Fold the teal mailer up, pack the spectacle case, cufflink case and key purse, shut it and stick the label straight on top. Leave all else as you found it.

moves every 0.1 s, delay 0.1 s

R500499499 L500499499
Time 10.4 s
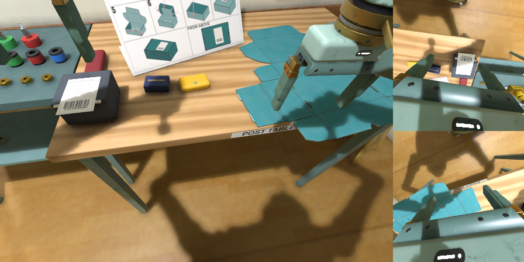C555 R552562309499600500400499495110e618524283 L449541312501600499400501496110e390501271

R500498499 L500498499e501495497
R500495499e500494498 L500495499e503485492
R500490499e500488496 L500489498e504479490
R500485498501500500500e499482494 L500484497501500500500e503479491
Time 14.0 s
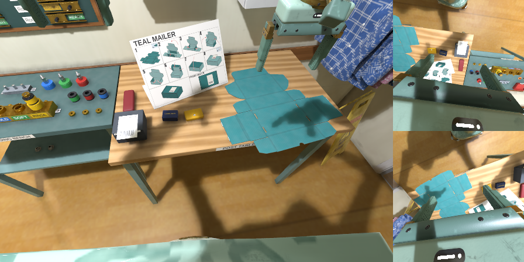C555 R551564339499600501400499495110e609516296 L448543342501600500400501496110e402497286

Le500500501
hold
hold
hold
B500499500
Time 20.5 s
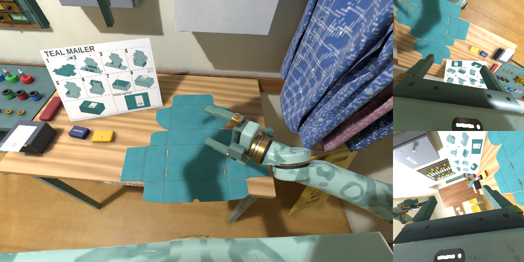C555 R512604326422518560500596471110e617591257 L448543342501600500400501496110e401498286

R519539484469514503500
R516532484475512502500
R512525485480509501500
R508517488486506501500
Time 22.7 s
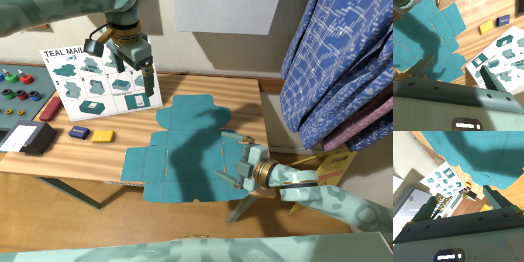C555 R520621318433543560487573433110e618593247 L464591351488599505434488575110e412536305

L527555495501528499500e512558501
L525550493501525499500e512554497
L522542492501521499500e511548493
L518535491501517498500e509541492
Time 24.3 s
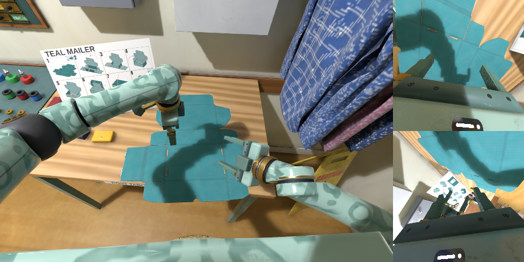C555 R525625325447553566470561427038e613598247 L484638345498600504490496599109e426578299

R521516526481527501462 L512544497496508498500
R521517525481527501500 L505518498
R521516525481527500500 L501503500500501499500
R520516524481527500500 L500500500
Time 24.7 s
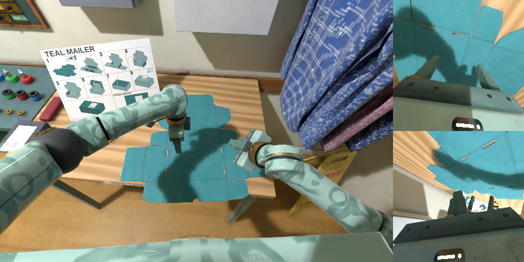C555 R534632336471571565440539430000e601606251 L487649344500600500497500600088e432583297

R520516523481527501500
R520516522481527501500
R521516523480527500500
R520516522480526500500e466501533
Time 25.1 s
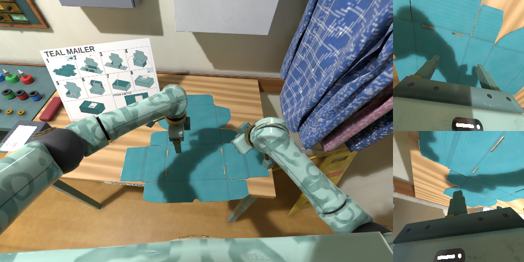C555 R542640346492587549416520450000e586610260 L487649344501600500497500600088e432583297

R519515522481526500500e468497534
R519514521482527500500e469493535
R519514520481527500500
R517513519482526500500
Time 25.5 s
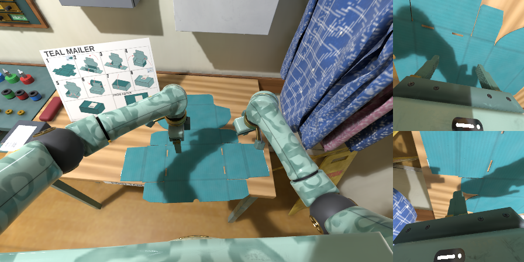C555 R551646355504597523402509482000e573607275 L487649344501600500497500600088e432582297

R511508513487517500500
R505502505495507500500
hold
hold
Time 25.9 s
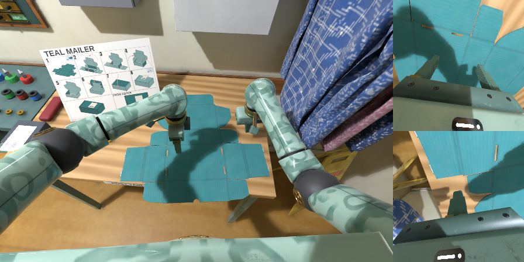C555 R553648358506599510400506497000e568603283 L487649344501600500497500600088e432582297

hold
hold
R497522504 L500522502
R494541507 L500541504
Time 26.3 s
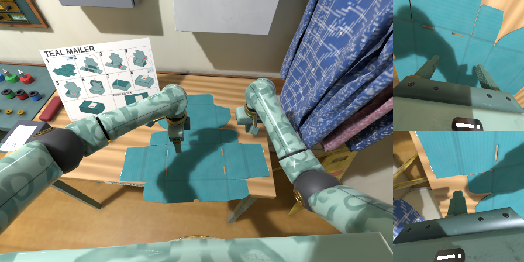C555 R553651359506599511400506497000e568603283 L487652345501600500497500600088e433583297

R495538506 L501541504
R497523503 L501529503
R498514500 L500519500501501500500
R499511499 L499514499
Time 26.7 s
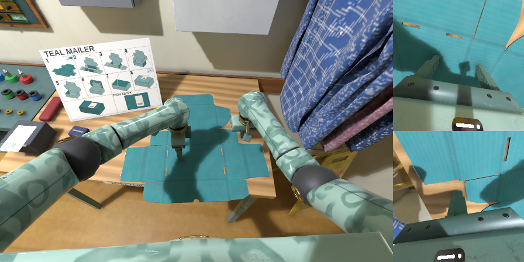C555 R551663360506599510400507497000e567601285 L487665346501600500497500600088e440587295

L500508499
hold
R500502500
hold
hold
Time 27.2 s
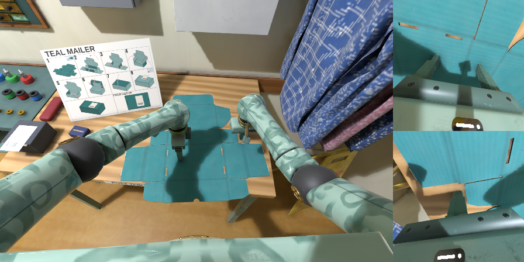C555 R551665361506599511400507497000e567601286 L487666346501600499498501600088e442587295

R498501502 L499509500
R495501503 L500510500
R489501503
R486500502
R489497501500501501500
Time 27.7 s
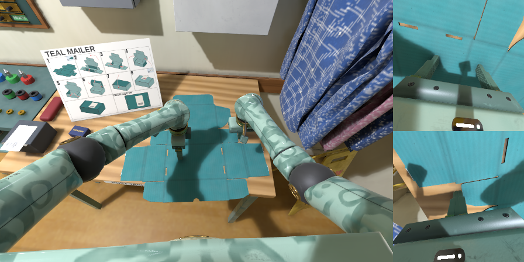C555 R549665362507599511400507497000e566601287 L487666347501600499498501600088e442587295

R491494501500500504500
R492492501500500508500
R491493501499500513500
R490492500499500517500
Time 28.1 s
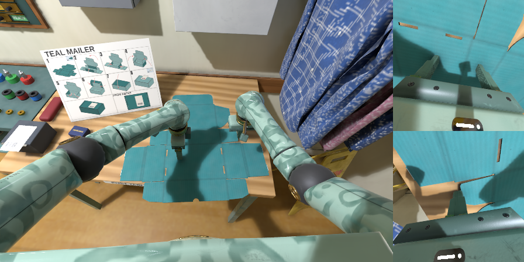C555 R548662362499599511400500498000e566601286 L487666347500600499498501600088e442587295

R489490500499500518500
R487488500499500513500
R486488500
R483487500500499503500
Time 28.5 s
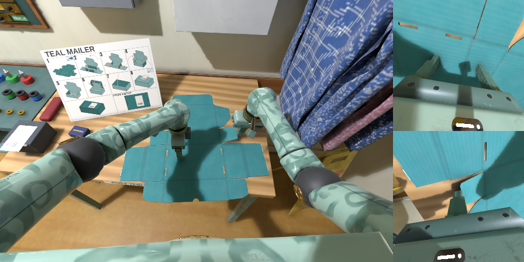C555 R546656362484598510401484498000e568602285 L487666347500600499498501600088e442587296

R481488500
R477490500
R476491501500500500500
R478490502501496495500
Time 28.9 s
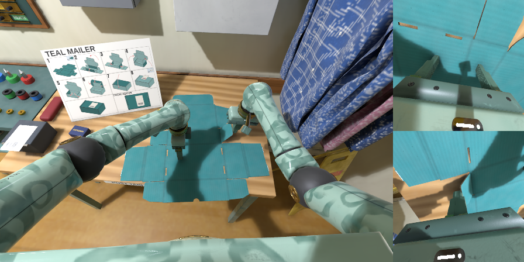C555 R539652361483598510402483497000e566602285 L487666347501600499498501600088e442587295

R478492502501492491500
R476496502501489488500
R472499502501487488500
R473505502501486491500
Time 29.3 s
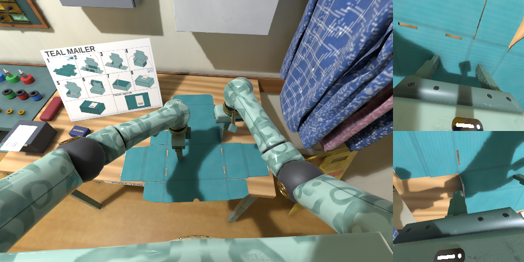C555 R529649361495599510401497485000e559600288 L487666347501600499498501600088e442587295

R475511502501487496500
R479515501500488499500
R481518501500489499500
R486519501
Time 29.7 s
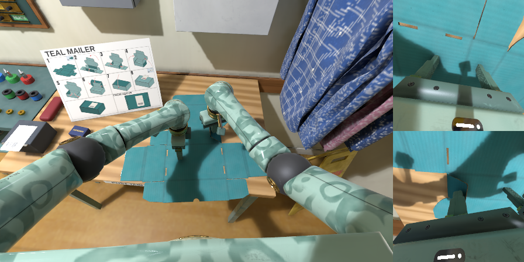C555 R518655362500599511406504465000e551596292 L487666347500600499498501600088e442587295

R491518501500498500500
R496511501
R501501500500499501500
R513482495499493500500
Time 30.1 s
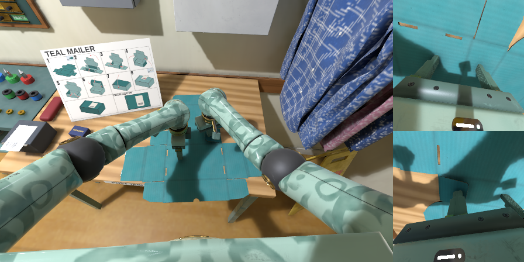C555 R516659362499599511407504463000e550595292 L487666347501600499498501600088e442587295

R524467487497486500500e527515488
R525471470496479500500e531522478
R518485452496473500500e528526467
R505498441495470499500
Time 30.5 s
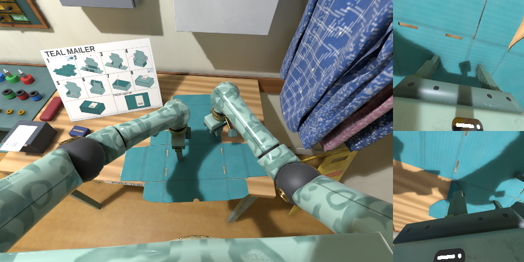C555 R524649352498600508418503443000e558601287 L487666347500600499498501600088e442587295

R494504438495470499500
R488508438495471499500
R485508437495471499500
R485507437495471499500
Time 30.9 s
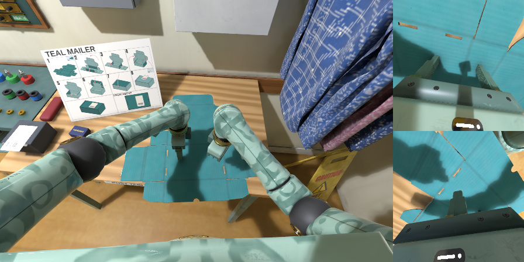C555 R520651323497600502453500411000e566612267 L487666347501600499498501600088e442587295

R485507438495471499500
R485508437495470499500
R487511440495472499500
R491522455496480500500
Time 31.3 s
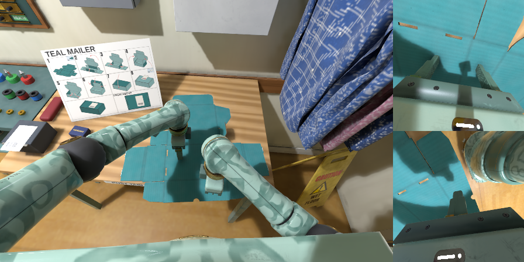C555 R514654297499600496493496400000e569616255 L487666347501600499498501600088e442587295

R495531474498489500500
R499524490
R500509498
hold
